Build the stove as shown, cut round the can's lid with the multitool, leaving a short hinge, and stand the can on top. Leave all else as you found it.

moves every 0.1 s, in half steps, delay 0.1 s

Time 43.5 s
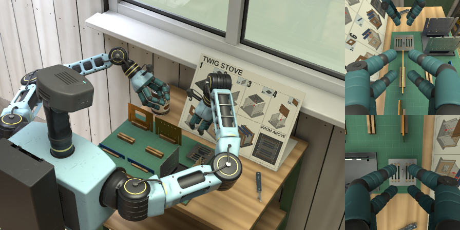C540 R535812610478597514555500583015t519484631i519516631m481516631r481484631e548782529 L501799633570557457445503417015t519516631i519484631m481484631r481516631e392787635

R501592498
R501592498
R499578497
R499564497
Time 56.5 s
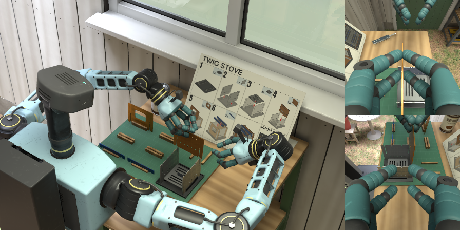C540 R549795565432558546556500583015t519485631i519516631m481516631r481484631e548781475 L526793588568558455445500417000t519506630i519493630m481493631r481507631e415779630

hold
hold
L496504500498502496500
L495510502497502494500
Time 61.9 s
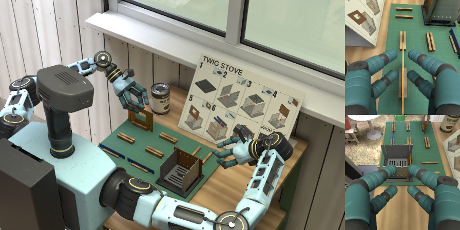C540 R549795565432558546556500583015t519485631i519516631m481516631r481484631e548780475 L482818649567557452445496417015t519516631i519485631m481485631r481515631e381793634

hold
hold
Lt500495500i500505500m500505500r500495500
hold
Lt500495500i500505500
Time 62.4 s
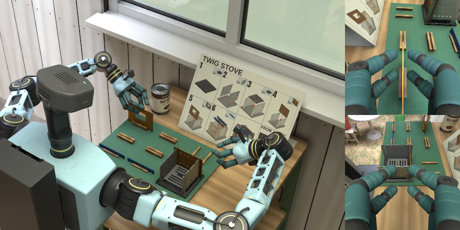C540 R549795565432558546556500583015t519485631i519516631m481516631r481484631e548780475 L482818649567557453445496417007t519512631i519488631m481488631r481512631e381793634

Lt500495500i500506500m500505500r500495500
Lt500495500i500505500m500505500r500495500
Lt500495500i500506500
Lt500496500m500505500r500495500
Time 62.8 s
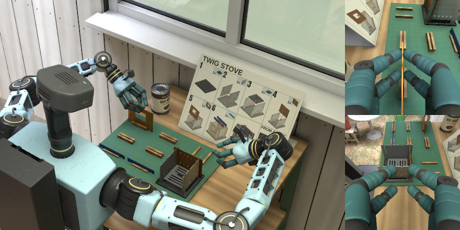C540 R549795565432558546556500583015t519485631i519516631m481516631r481484631e548780475 L482818649567557453445496417000t519507631i519493632m481492631r481508631e381793634

Lt500498499i500504498m500503499r500496499
Lt500497498i500505497m500504498r500496498
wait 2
Lm500504498r500496498
hold
L498492499
L498478499
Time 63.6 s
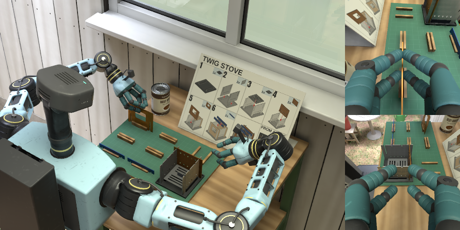C540 R549795565432558546556500583015t519485631i519516631m481516631r481484631e548780475 L482818649567557453445495417000t519506631i519494631m481493631r481507631e381793634

L502460492
L508438477t500498499i500504498
L517428450
L529424417
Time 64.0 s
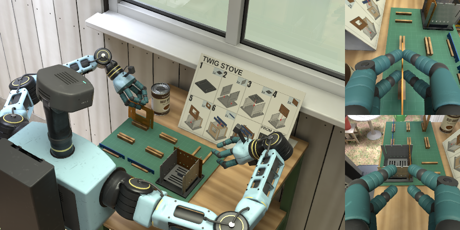C540 R549795565432558546556500583015t519485631i519516631m481516631r481484631e548780475 L484811646567557453445496417000t519506631i519494631m481493631r481507631e381791635

L536428392503502499500t500498499
L540430378
L543430372
L543432372501500498500e529466505
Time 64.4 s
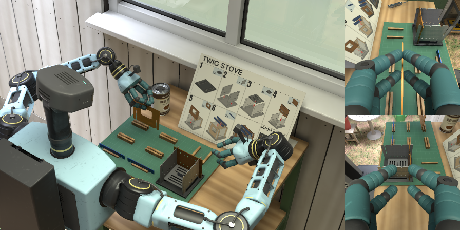C540 R549795565432558546556500583015t519485631i519516631m481516631r481484631e548780475 L492798626566558453444497417000t519507631i519494631m481493631r481507631e382787635

L544438371
L542452370500500496500t500498499i500503498
L542470370
L541488371
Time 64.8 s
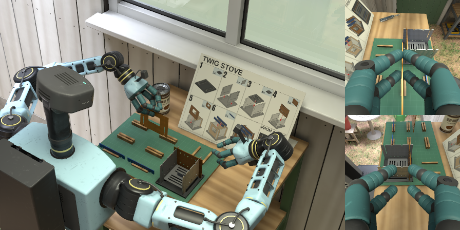C540 R549796565432558546556500583015t519485631i519516631m481516631r481484631e548781475 L498791608567558454445498417000t519507631i519493630m481493631r481507631e388782636

L543498372501500498500
L542504374
L542506374
L542508374501500498500
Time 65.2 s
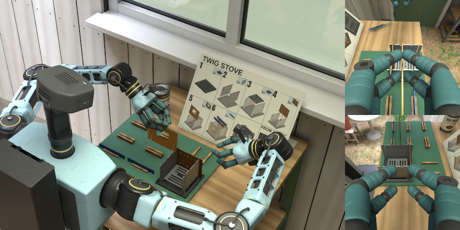C540 R549796565432558546556500583015t519485631i519516631m481516631r481484631e548781475 L506792589567558454445498417000t519506630i519493630m481493631r481507631e398779635

L539508382502502497500
L533506397e566476480
L524504426e548480484
L511502456
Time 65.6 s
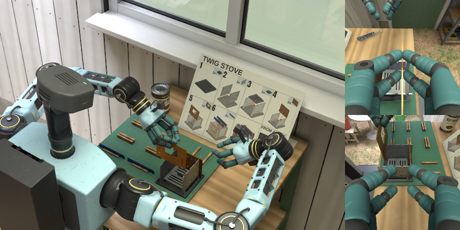C540 R549795565432558546556500583015t519485631i519516631m481516631r481484631e548780475 L512793572567558454444500417000t519506630i519493630m481493631r481507631e408775632

hold
hold
hold
hold
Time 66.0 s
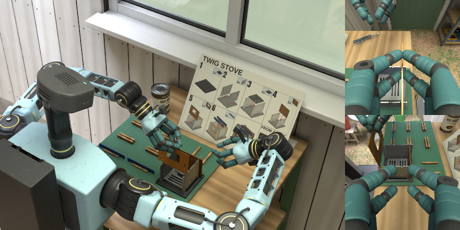C540 R549795565432558546556500583015t519485631i519516631m481516631r481484631e548781475 L513793570568558454444500417000t519506630i519493630m481493631r481507631e410775632

Lt500499499
hold
hold
L497506501497498498500
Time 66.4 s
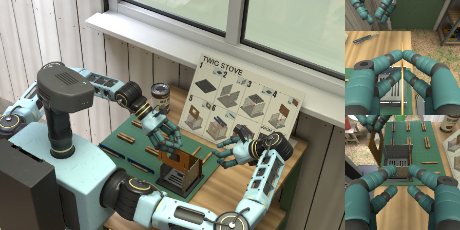C540 R549796565432558546556500583015t519485631i519516631m481516631r481484631e548780475 L513793570568558454444500417000t519507630i519494630m481493631r481507631e410775632

L499512502495498497500
L499520502
L497524501
L497536501
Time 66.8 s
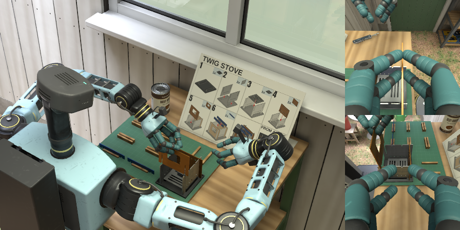C540 R549796565432558546556500583015t519485631i519516631m481516631r481484631e548780475 L513796570569556453445499417000t519507630i519494630m481493631r481507631e409777632

L498546499t500498500i500504499
L497554498
L497558498
L496558500t500498499
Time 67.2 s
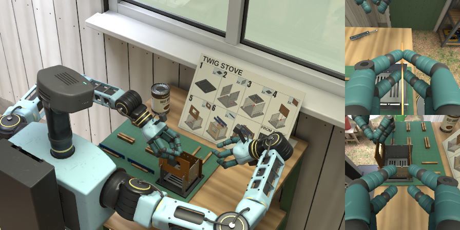C540 R549796565432558546556500583015t519485631i519516631m481516631r481484631e548780475 L513804570569556453445499417000t519507631i519494630m481493631r481507631e409781632

L497558501
L497556501
L498556499
L497548498
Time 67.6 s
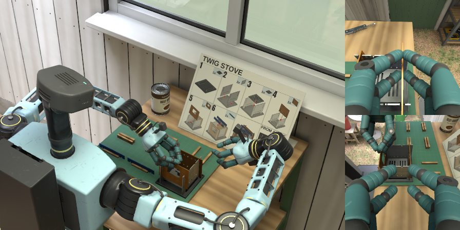C540 R549795565432558546556500583015t519485631i519516631m481516631r481484631e548780475 L513813570569556453445499417000t519507630i519494631m481493631r481507631e408785632

L497536498
L496520500
hold
hold
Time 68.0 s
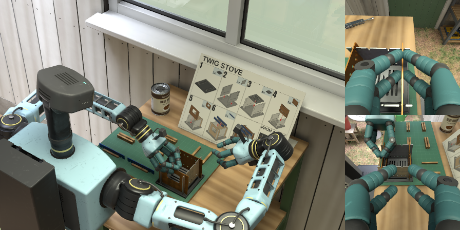C540 R549795565432558546556500583015t519485631i519516631m481516631r481484631e548780475 L513818570569556453445499417000t519507630i519494631m481493631r481507631e408788632

L498500499
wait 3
Lt500501500i500500499m500501499r500499499
Lt500506500i500494500m500496500r500504500
Lt500509500i500491500m500492500r500508500
Li500491501m500492501
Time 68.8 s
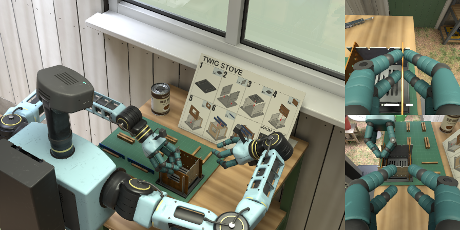C540 R549796565432558546556500583015t519485631i519516631m481516631r481484631e548781475 L513818570569556453445499417005t519512630i519490630m481490631r481510631e408788632

Lt500504501i500494501
L496496500
L491474504i500499500m500499500
L481454512
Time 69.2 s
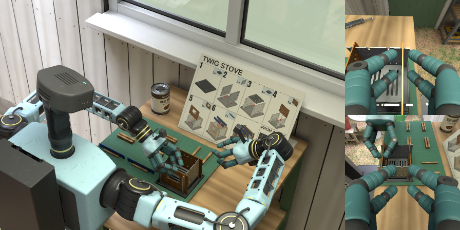C540 R549796565432558546556500583015t519485631i519516631m481516631r481484631e548781475 L513817570569556453445499417015t519516631i519484631m481484631r481515631e408787632

L458450534
L431464557502500501500
L409488579e389494522
L396510590503502502500
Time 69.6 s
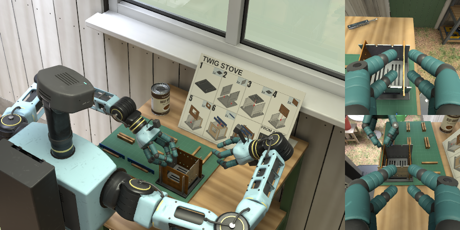C540 R549796565432557546556500583015t519485631i519516631m481516631r481484631e548781475 L505811577569556454445499416015t519516631i519484631m481484631r481516631e397785635

L393536591
L395558583
L409580568
L425592552
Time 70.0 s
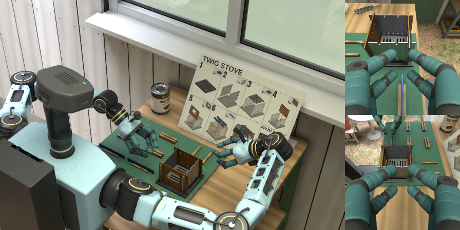C540 R549795565432557546556500583015t519485631i519516631m481516631r481484631e548781475 L489818591569557454445500417015t519516631i519484631m481484631r481516631e377789635

L455592527
L483584509502500501500
L499564497
L506546494
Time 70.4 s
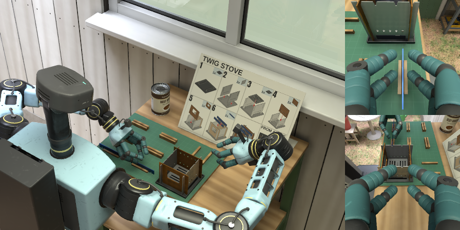C540 R549795565432558546556500583015t519485631i519516631m481516631r481484631e548781476 L484832594568557454444500417015t519516631i519484631m481484631r481516631e371794633

L503526495
hold
hold
hold
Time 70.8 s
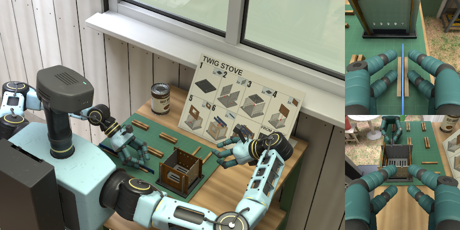C540 R549795565432558546556500583015t519485631i519516631m481516631r481484631e548781476 L484835593568557455444500417015t519516631i519484631m481484631r481516631e372796632

hold
Lt500494500i500505500m500505500r500495500
hold
Lt500494500m500505500
Lt500494500i500505500m500505500r500495500
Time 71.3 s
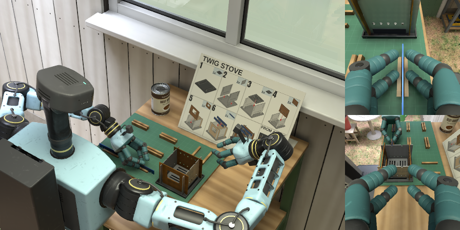C540 R549795565432558546556500583015t519485631i519516631m481516631r481484631e548781476 L485835593568557455444500417005t519510631i519488631m481488631r481511631e372796632

Lt500494500i500505500m500505500r500495500
Li500505500m500505500
Li500505500m500505500r500501500
Lt500497498i500504498m500504498r500496498
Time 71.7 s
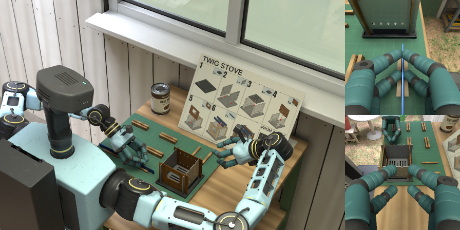C540 R549795565432558546556500583015t519485631i519516631m481516631r481484631e548781476 L484835593568557455444500417000t519506632i519492632m481492632r481510632e372796632

Lt500496498i500505498m500505497r500494498
Li500504497m500505497r500494498
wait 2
L497486501
L497468501
L498436499e501468507
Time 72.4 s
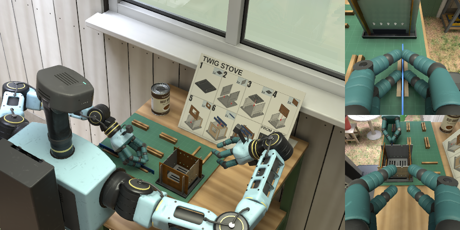C540 R549796565432558546556500583015t519485631i519516631m481516631r481484631e548781476 L485833593568557455444500417000t519505631i519492631m481493631r481508631e372795633

L498410499i500505498
L501382498
L509370496
L540394486i500504498
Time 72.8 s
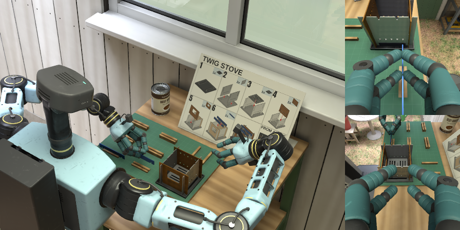C540 R549795565432558546556500583015t519485631i519516631m481516631r481484631e548780475 L485817593568558455445500417000t519505631i519492631m481493631r481508631e373788634

L577430475
L607466466
L623488462e633486500
Re500500500 L627500459
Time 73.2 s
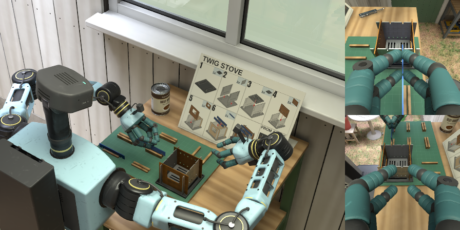C540 R549796565432558546556500583015t519485631i519516631m481516631r481484631e548781476 L502809589568558454444500417000t519504631i519492631m481493631r481508631e389785636

L624506460
L610506464
L590508471t500498498
L558506482
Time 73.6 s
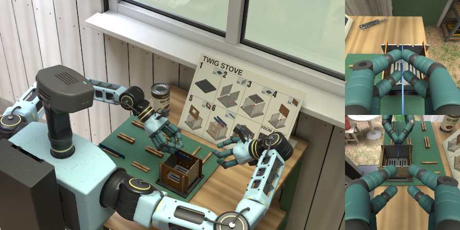C540 R549796565432558546556500583015t519485631i519516631m481516631r481484631e548780475 L518810584567558454444500417000t519504631i519492631m481493631r481508631e408783633

hold
L509502496t500498499
hold
L498498499500500500500
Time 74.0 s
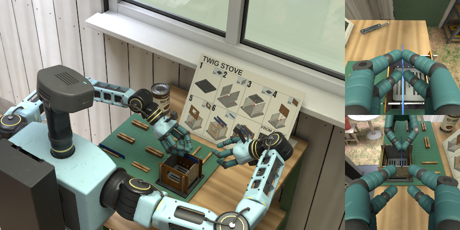C540 R549795565432558546556500583015t519485631i519516631m481516631r481484631e548780475 L522810583568557454444500417000t519505630i519492630m481493631r481508631e412784631

Li500503499
hold
hold
L496506500496500495500
L495512502495502493500
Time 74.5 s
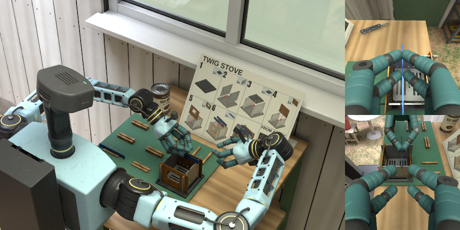C540 R549796565432558546556500583015t519485631i519516631m481516631r481484631e548780475 L522810583568557454444500417000t519505630i519492630m481493631r481508631e412784631

L495516502495502493500
L495518502
L496520500
L498520499
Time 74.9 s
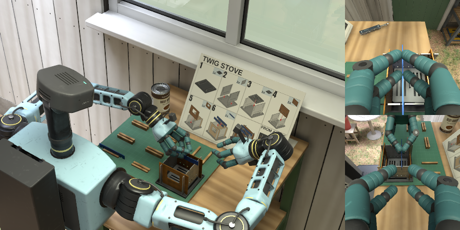C540 R549795565432558546556500583015t519485631i519516631m481516631r481484631e548780475 L522813583569554452443500418000t519505630i519492630m481493631r481508631e410787631

L498514499
hold
hold
hold
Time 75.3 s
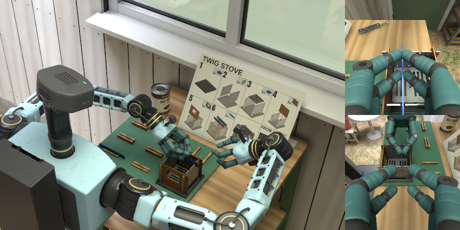C540 R549796565432558546556500583015t519485631i519516631m481516631r481484631e548780475 L522815583569554452443500418000t519505630i519492630m481493631r481508631e410788631

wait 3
Lt500501500i500500499m500501499r500498499
Lt500507501i500495501m500496500r500504500
Lt500511501i500492501m500492500r500507500
Lm500492500r500508500
Lt500506500r500505500
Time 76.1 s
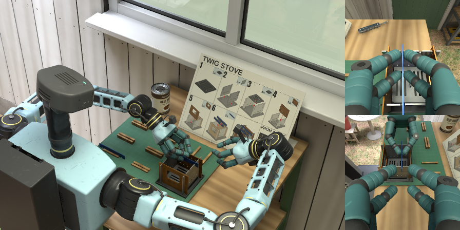C540 R549796565432558546556500583015t519485631i519516631m481516631r481484631e548780475 L522815583569554452443500418009t519513631i519487631m481489631r481512631e410788631

hold
hold
L496496500t500499500
L487478506t500499500i500501500
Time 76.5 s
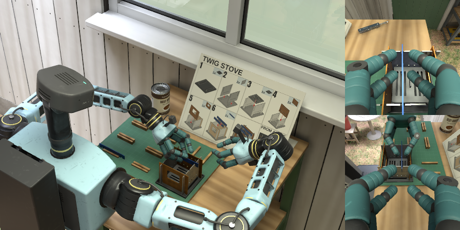C540 R549795565432558546556500583015t519485631i519516631m481516631r481484631e548780475 L522815583569554452443500418016t519516631i519484631m481485631r481515631e410788631

L474460513
L444456526
L415464537500500500500
L388482547502500501500
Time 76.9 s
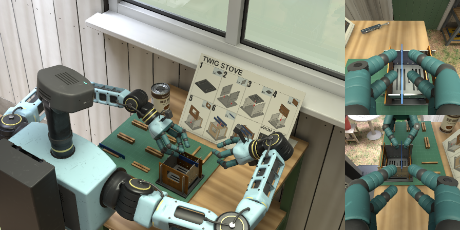C540 R549796565432557546556500583015t519485631i519516631m481516631r481484631e548780475 L515809586570554453444500417014t519515631i519485631m481484631r481515631e403786634

L372496551
L365506552502500504500
L363512551
L363512551
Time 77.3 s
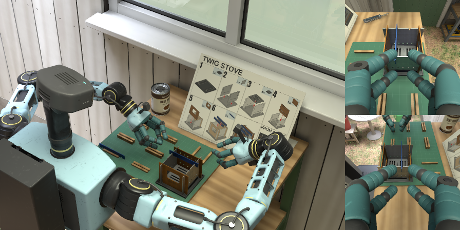C540 R549795565432557546556500583015t519485631i519516631m481516631r481484631e548780475 L495809594570555454445501417014t519515631i519485631m481484631r481515631e382787635

L363514551502502505500e358498475
L364520554e362490463
L367528556
L377546559501500503500
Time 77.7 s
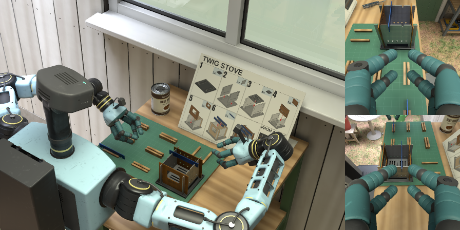C540 R549795565432557546556500583015t519485631i519516631m481516631r481484631e548780475 L474812603569557455445500417014t519515631i519485631m481484631r481515631e360787630

L389562559
L409578552
L431586541
L459584523
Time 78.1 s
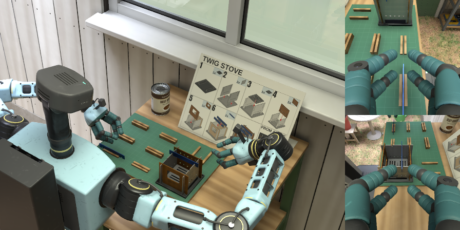C540 R549795565432558546556500583015t519485631i519516631m481516631r481484631e548781476 L457825612569557455445500417014t519515631i519485631m481484631r481515631e346787622

L487576506
L500560496
L506542494
L503524495
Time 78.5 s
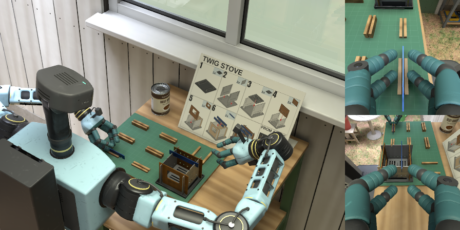C540 R549795565432558546556500583015t519485631i519516631m481516631r481484631e548781476 L457834612568557454445500417014t519515631i519485631m481484631r481515631e346789622

hold
hold
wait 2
Lt500495500i500506500m500504500r500495500
hold
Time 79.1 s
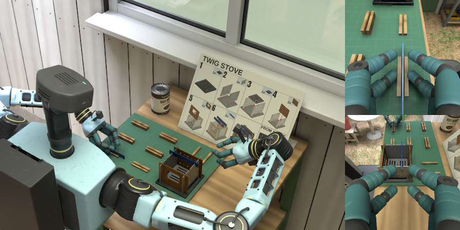C540 R549795565432558546556500583015t519485631i519516631m481516631r481484631e548781476 L457835611568557455445500417014t519515631i519485631m481484631r481515631e346790622

Lt500495500
Lt500495500i500506500m500504501r500495500
Lt500495500i500506500m500504501r500495500
Lt500495500m500504500r500495500
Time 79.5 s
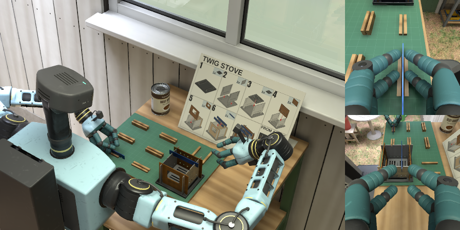C540 R549795565432558546556500583015t519485631i519516631m481516631r481484631e548781476 L457835611568557455445500417001t519509631i519492631m481489631r481510631e346790622

Lt500496500m500506500r500500499
Lt500498499i500504499m500503499r500497499
Lt500496498i500507497m500505498r500494497
Lt500497498
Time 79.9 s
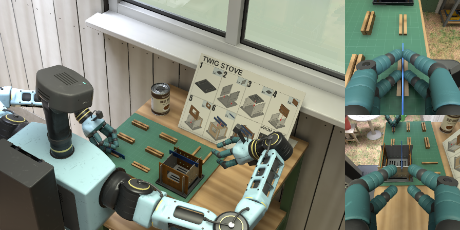C540 R549795565432558546556500583015t519485631i519516631m481516631r481484631e548781476 L457835611568557455445500417000t519507631i519494632m481492631r481509631e346790622

hold
Li500506497
hold
L498492499
L498480499
L505460496
L517438487m500504498
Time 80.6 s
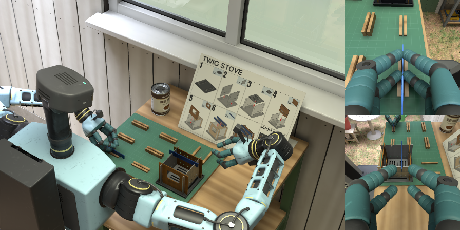C540 R549795565432558546556500583015t519485631i519516631m481516631r481484631e548781476 L458832611568557455445500417000t519507631i519494631m481493631r481508631e346789622

L538424473i500505497
L562414455
L581412443t500497498e576490545
L590412434
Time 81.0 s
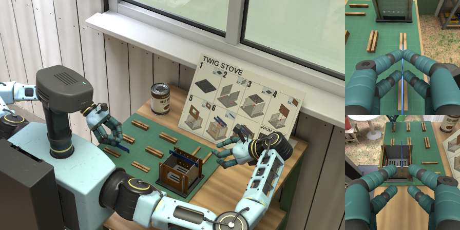C540 R549795565432558546556500583015t519485631i519516631m481516631r481484631e548781476 L466820606568558455445500417000t519506631i519494631m481493631r481508631e352788626

L597420431t500498499i500505498
L601434428t500498499
L605454429
L607476430
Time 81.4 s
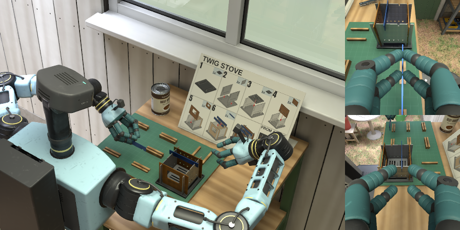C540 R549795565432558546556500583015t519485631i519516631m481516631r481484631e548780476 L482809596568558455444500417000t519507631i519494631m481493631r481508631e370786634

L608494431i500504498
L608502431e630494505
L609506433t500498499e632492494
L609506433e627488487
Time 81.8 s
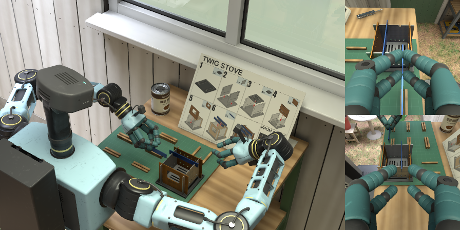C540 R549795565432558546556500583015t519485631i519516631m481516631r481484631e548780475 L500809585567558454444499417000t519507631i519494631m481493631r481508631e391785636

L600508437
L586506445
L561504461
L534502476
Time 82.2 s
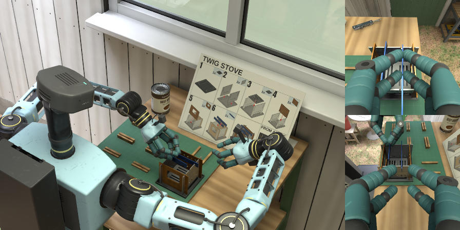C540 R549796565432558546556500583015t519485631i519516631m481516631r481484631e548781476 L516810576568558454444500417000t519507631i519494631m481493631r481508631e408784633

hold
hold
L500500500500500500500
hold
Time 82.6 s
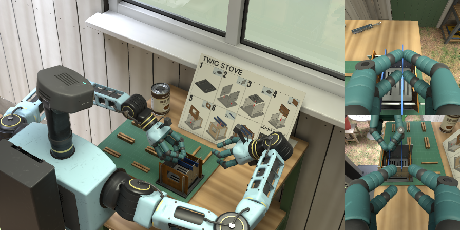C540 R549795565432558546556500583015t519485631i519516631m481516631r481484631e548781476 L517810575568558455445500417000t519507631i519494631m481493631r481508631e410783632

hold
hold
L496498500
L496502500498500496500
L493506501495500493500
